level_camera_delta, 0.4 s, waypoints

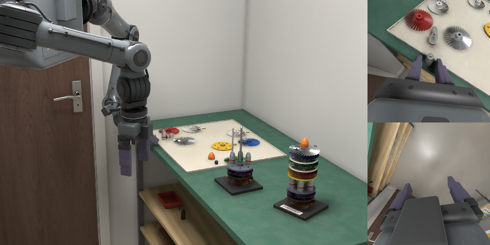R -125 584 1338, 0 100 0, -37 0 -93, 94. L -133 868 2247, 52 65 56, 74 0 -68, 35. Base. Camera 893, 0 33 94, 100 0 0

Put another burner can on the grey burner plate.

R500500500 L500500500500501499468 B500500500
